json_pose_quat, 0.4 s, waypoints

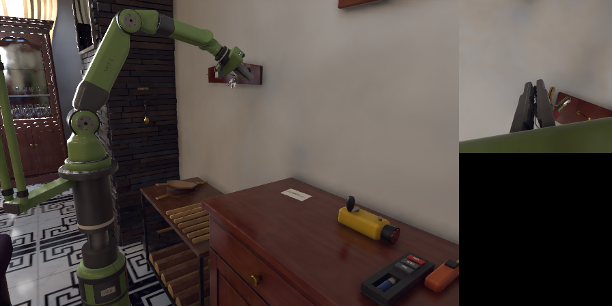R 458 401 1200, 69 40 -60, -72 47 -51, 8. Camera 605 -741 1216, -20 94 -26, 98 20 1
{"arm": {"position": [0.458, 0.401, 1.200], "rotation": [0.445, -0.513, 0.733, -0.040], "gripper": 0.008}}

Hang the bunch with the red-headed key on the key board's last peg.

{"arm": {"position": [0.413, 0.487, 1.176], "rotation": [0.447, -0.514, 0.731, -0.045], "gripper": 0.000}}
